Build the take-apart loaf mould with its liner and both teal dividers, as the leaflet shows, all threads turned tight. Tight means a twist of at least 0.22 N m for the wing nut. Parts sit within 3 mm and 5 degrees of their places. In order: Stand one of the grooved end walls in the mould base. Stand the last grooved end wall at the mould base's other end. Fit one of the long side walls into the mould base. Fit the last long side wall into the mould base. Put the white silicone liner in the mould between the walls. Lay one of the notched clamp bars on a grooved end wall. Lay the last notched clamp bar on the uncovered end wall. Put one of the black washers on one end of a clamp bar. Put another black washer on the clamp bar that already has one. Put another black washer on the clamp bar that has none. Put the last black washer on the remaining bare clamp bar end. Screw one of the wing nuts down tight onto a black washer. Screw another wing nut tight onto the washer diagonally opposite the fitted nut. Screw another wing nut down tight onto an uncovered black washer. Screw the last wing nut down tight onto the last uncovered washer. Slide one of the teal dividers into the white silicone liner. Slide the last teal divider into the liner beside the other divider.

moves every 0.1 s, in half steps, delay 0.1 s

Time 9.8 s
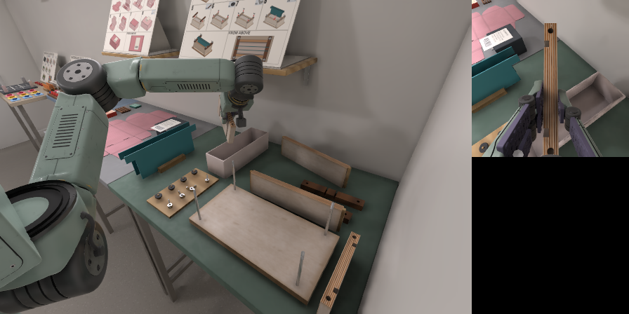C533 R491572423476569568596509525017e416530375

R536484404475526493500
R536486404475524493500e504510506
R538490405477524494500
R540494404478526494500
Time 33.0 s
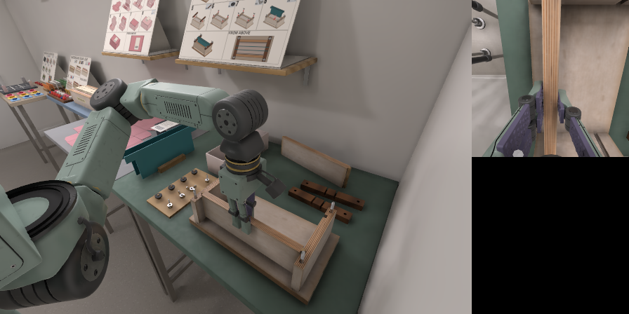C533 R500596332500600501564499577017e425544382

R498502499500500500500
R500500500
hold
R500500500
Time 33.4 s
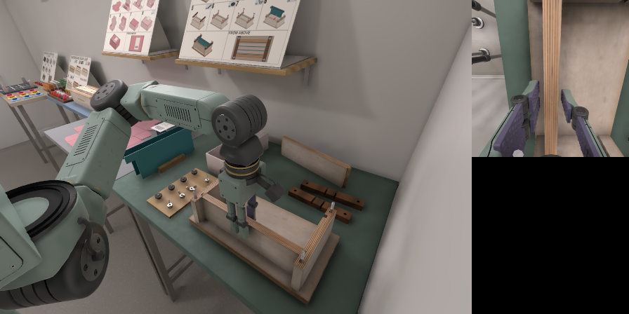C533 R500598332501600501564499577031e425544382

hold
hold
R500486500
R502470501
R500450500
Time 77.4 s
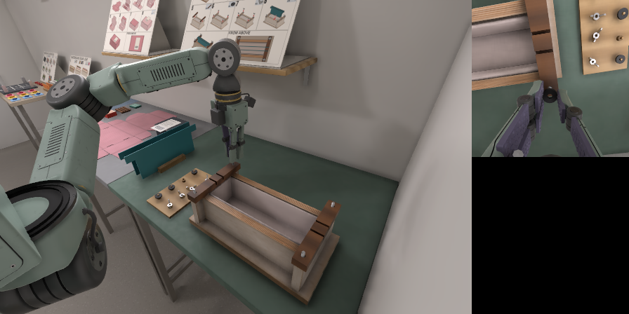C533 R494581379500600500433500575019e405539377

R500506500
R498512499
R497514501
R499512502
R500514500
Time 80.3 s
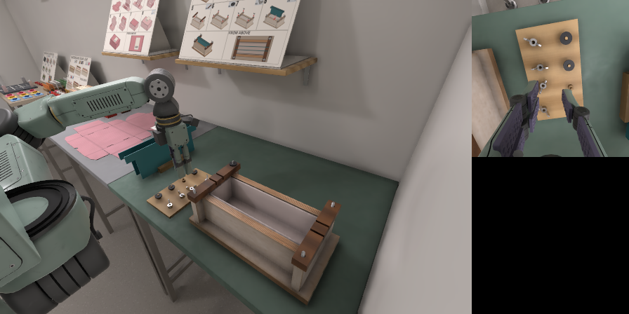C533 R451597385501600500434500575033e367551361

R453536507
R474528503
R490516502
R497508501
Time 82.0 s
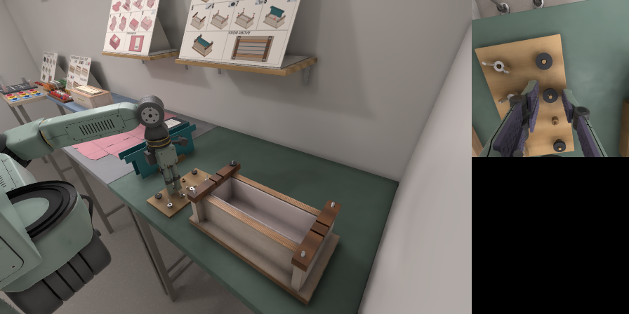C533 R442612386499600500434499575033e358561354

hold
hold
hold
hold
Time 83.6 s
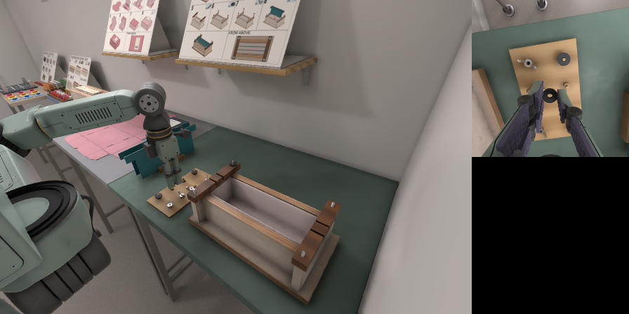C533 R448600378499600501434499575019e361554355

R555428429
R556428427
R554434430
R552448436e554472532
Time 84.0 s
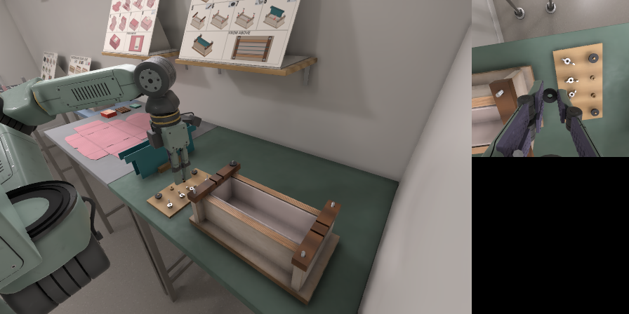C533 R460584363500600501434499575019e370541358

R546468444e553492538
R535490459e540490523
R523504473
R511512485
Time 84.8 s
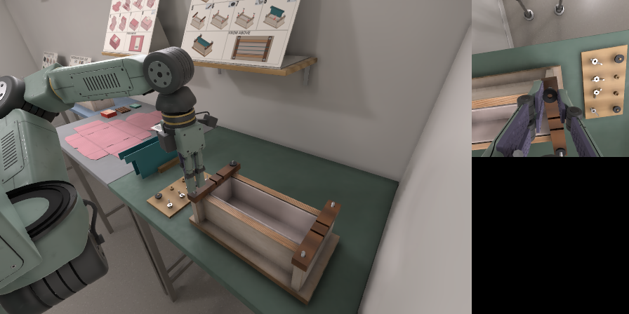C533 R470581351500600500434500575019e382535365

R500500500
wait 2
R500506500
R499512502
R499512502
R500512500
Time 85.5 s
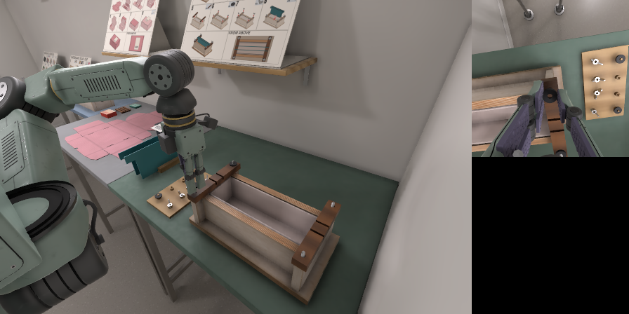C533 R470582351500600500434500575019e382536365

R500516500
R500518500
R500512500
R500506500
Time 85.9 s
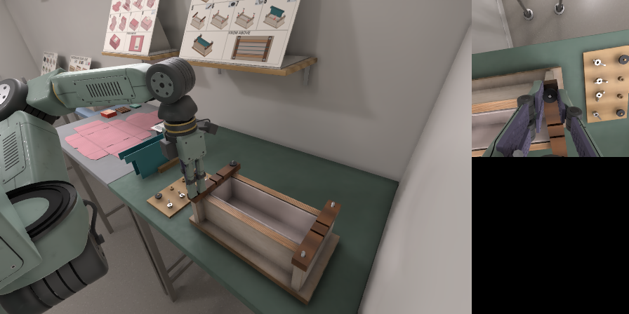C533 R470585351500600500434500575019e382537366

R500504500
hold
hold
hold
R500500500500500500511
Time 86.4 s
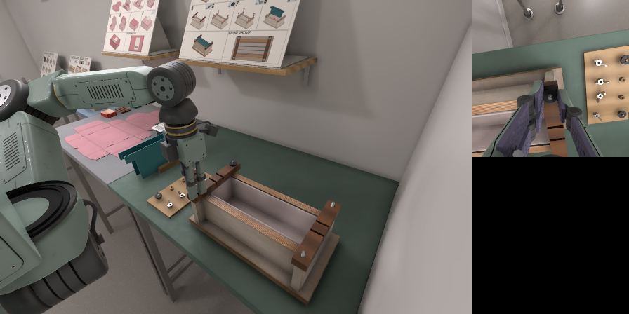C533 R470586351500600500434500575019e382538366

hold
hold
hold
hold
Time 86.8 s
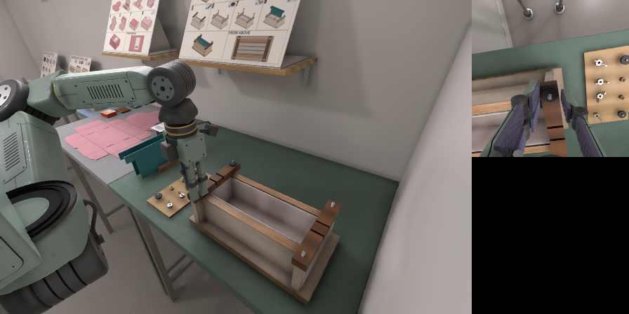C533 R470586351500600500434500575030e382538366

hold
R500494500
R500482500
R497474503
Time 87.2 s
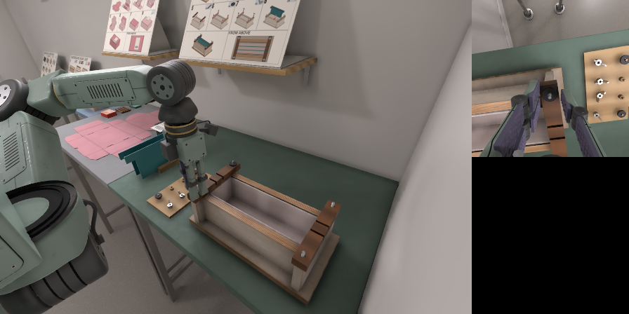C533 R470586351500600500434500575030e382537366

R490470507
R477478516500500500503
R460488530
R447504539499500497500
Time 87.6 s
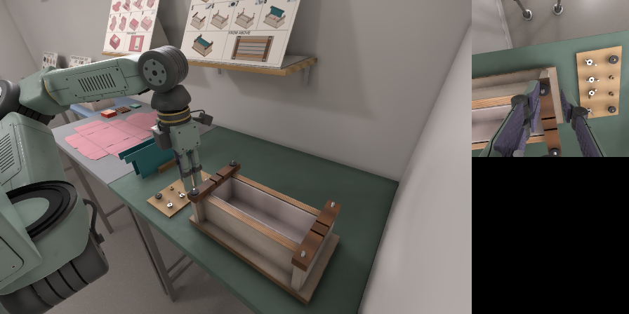C533 R466580354500600500434500575032e379537364

R442524544
R436542547e436540462
R429556553501500503500e432530446
R425562553e436526439
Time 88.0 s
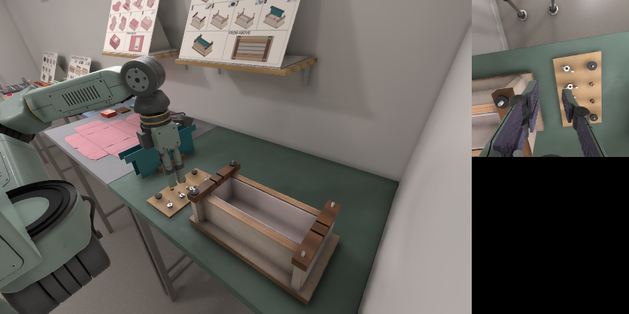C533 R452587364501600499434501575033e366547358

R428562550e445522439
R438556544e457526451
R450548536e472530469
R468538527e484530486
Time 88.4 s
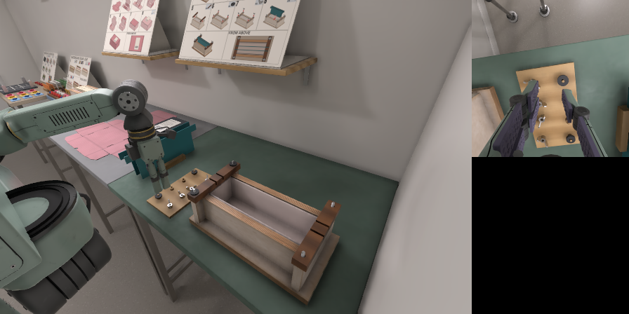C533 R438600374501600499434501575033e354553346

R483528514e491518491
R494516504e497508497
hold
hold
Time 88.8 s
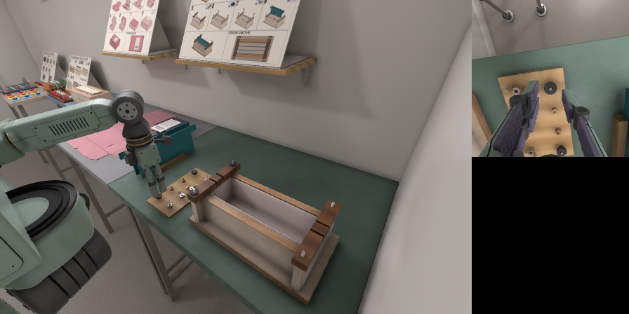C533 R434605377501600500434501575033e351558343

hold
R500508500501500503500
R502516501
R502524501
R500528500
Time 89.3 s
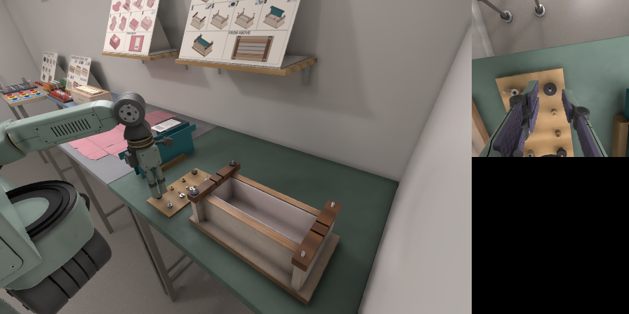C533 R434607377499600500434499575033e352558344

R500522500
R500514500
R500506500
R500502500
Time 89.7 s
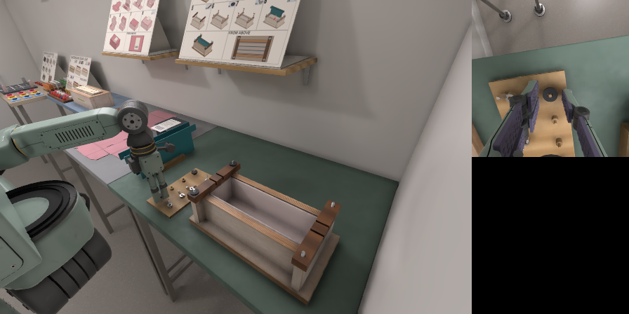C533 R434611377499600500434499575033e351561344

R500500500500500500467
hold
hold
hold
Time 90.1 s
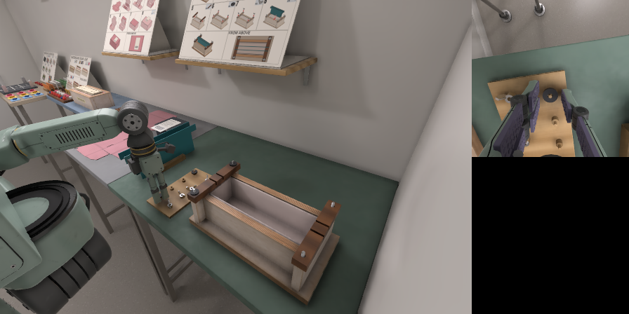C533 R434612377499600500434500575029e351561344

hold
hold
hold
hold
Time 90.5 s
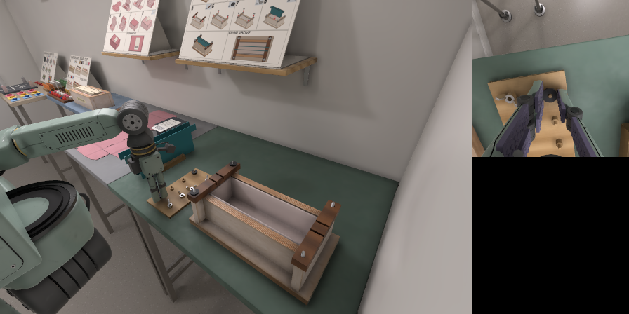C533 R434612377499600500434499575019e351561344

hold
hold
R501490498
R503476495500502500500
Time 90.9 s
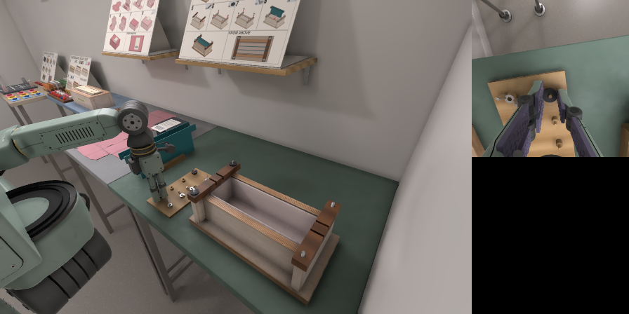C533 R434612377499600500434499575019e351561344

R514466480500506500500
R527458462500512500500
R540442442498518499500
R550430426496522498500
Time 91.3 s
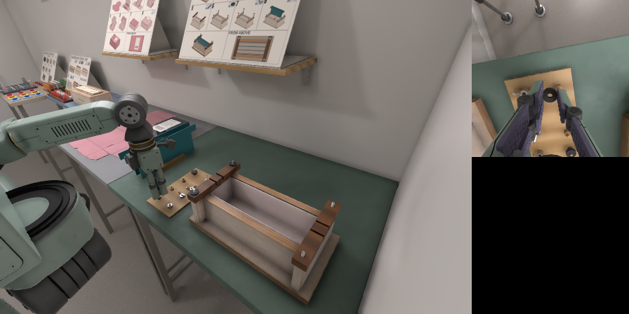C533 R437604372499600501437499578019e353557345

R558428419496524498500
R566430414496526498500
R576440418496524498500
R588450420496524498500
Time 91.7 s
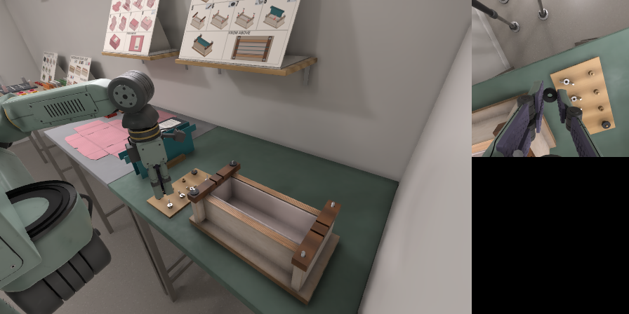C533 R448591357500600500450500587019e361545351

R597466424496524498500e615456575
R606478428498524499500e631460574
R609486432498522499500e646466566
R608488433499522497500e656484559
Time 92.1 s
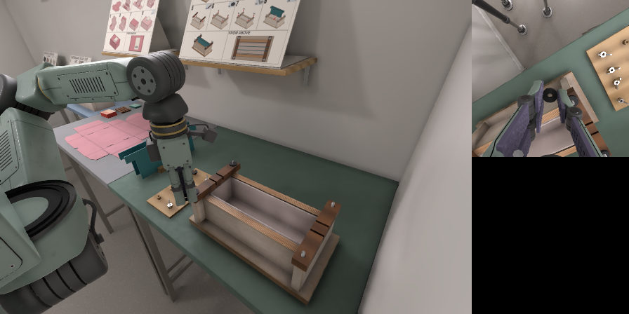C533 R471580338500600499469501595019e385532365

R607490435499522497500e669512559
R610494434501522498500e688532550
R609496436501520498500e684538526
R611496432501522498500e671522498
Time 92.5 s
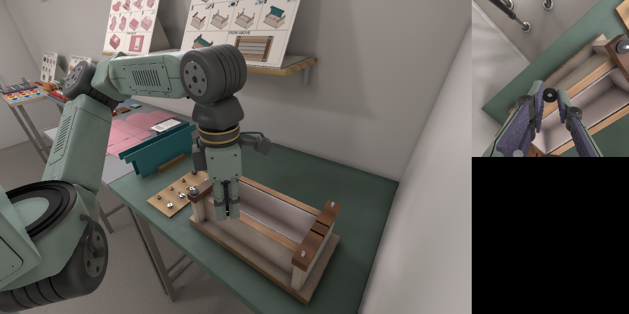C533 R494578324499600499485501599019e423533377

R605498436501520498500e639502476
R591500445501518498500
R572502459499514497500
R556508469499510497500
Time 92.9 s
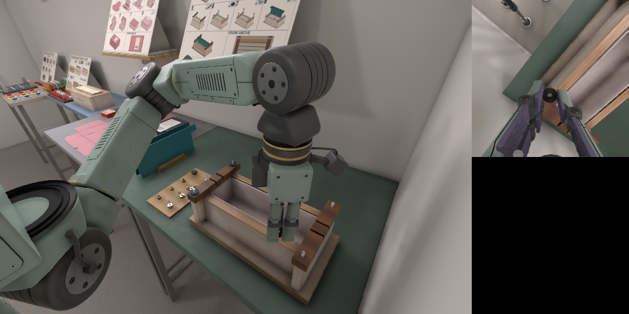C533 R516577311499600500501500600019e455534373

R532514484
R513518495501502498500
R504514500
hold
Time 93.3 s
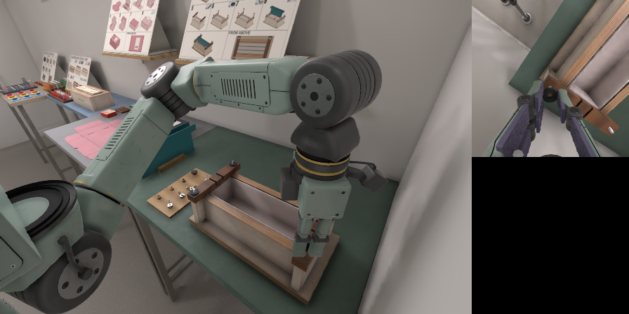C533 R524580306500600500506500600019e463534370

hold
hold
R499506502
R499512502
R500512500498500499500
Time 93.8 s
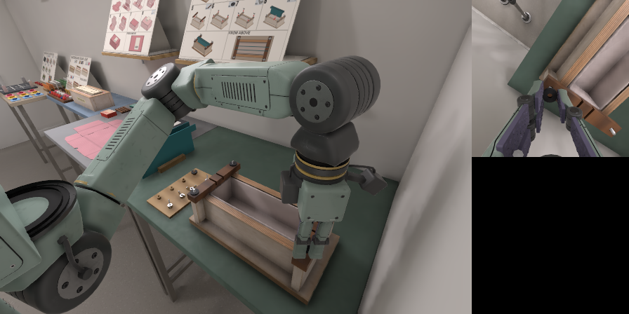C533 R524581306500600500506500600019e463535370

R500512500
R500514500
R500516500
R500514500
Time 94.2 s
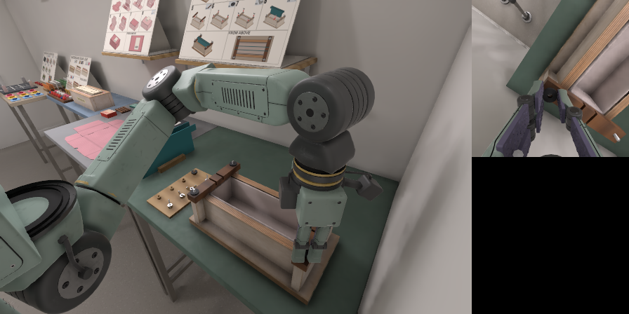C533 R524584306500600499506501600019e463536371

R500510500
hold
hold
hold
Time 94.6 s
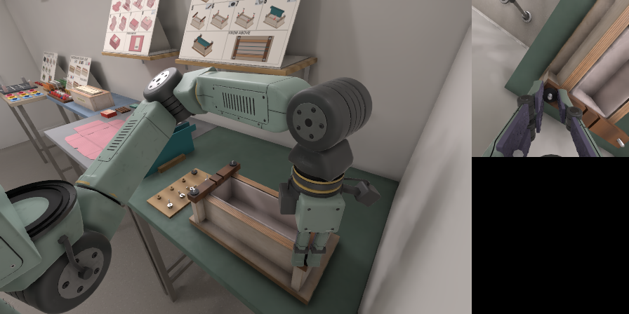C533 R524586306500600499506501600019e463537372

R500500500500500500511
hold
hold
hold
hold
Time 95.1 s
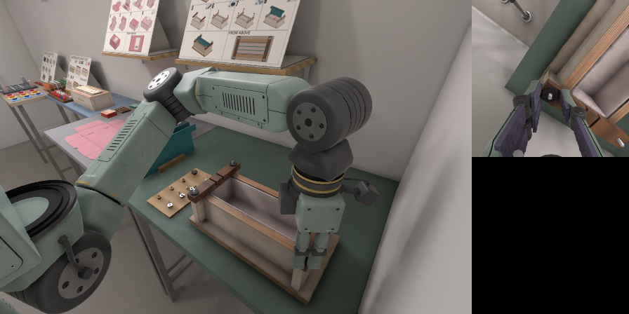C533 R524586306500600499506501600030e463537372

hold
R500492500
R500480500
R495470506
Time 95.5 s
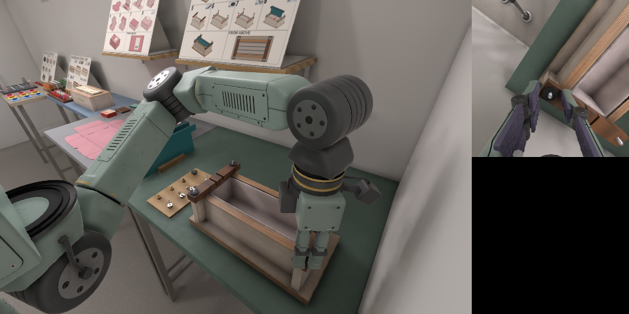C533 R524586306500600499506501600030e463537372

R487466518
R470468541498500499503
R451476568
R436484590498500499500e408534546
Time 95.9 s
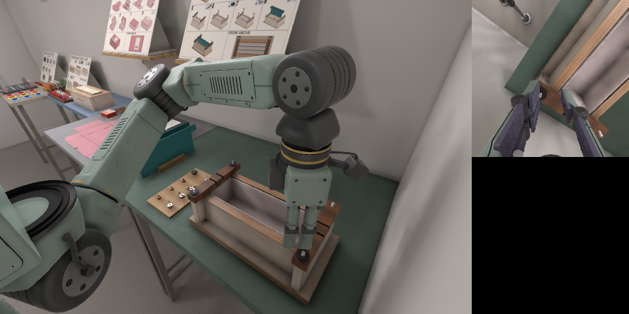C533 R520578313501600499506501600032e457535373

R429492601497502501500e396544544
R428498608e388546536
R425500609500500500500e373524518
R425502609500500500500e360496497
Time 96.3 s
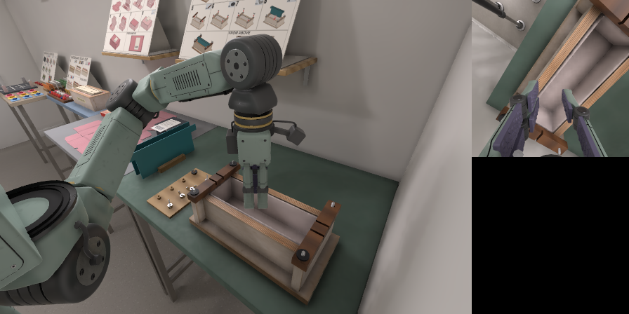C533 R506576332502600497506503600033e434544382

R425502609e370496486
R428504608499500502500e381498476
R426506611e387496467
R428512608e405500467
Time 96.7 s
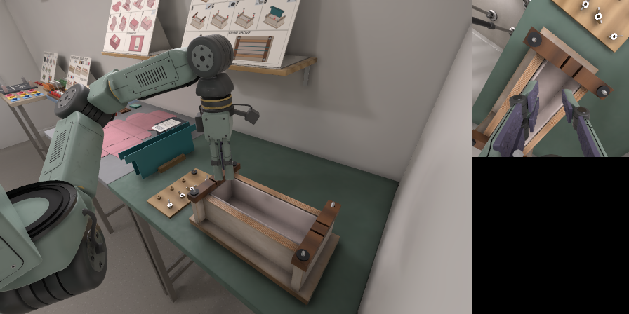C533 R487577359502600496506504600033e405545380

R428526608e416506468
R434542604e430508470
R437558603504500502500e444524478
R443566595505500503500e457528484
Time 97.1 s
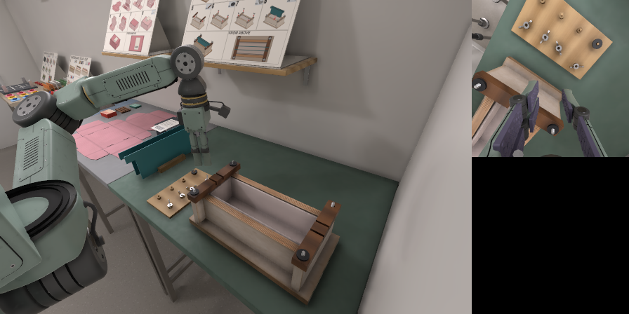C533 R472584382502600496506504600033e386546372

R447570590505500503500e462516482
R453568582505500503500e471514487
R463558565e480524495
R475546544504498500500e489524499
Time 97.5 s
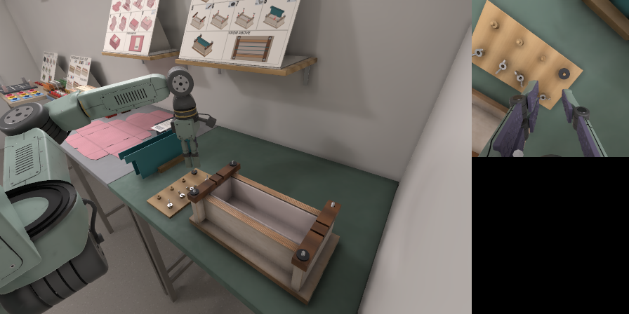C533 R461597399500600498507502600033e378551369

R488532525e494514499
R495520511
R498508504502500501500
hold
